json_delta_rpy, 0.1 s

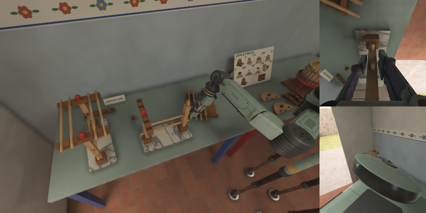R 656 353 925, 15 39 -91, -93 37 0, 27. Base. Camera 396 844 1590, 48 -43 -76, -66 -75 0

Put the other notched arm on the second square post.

{"arm": {"position": {"x": -2.5, "y": -7.4, "z": 0.0}}}
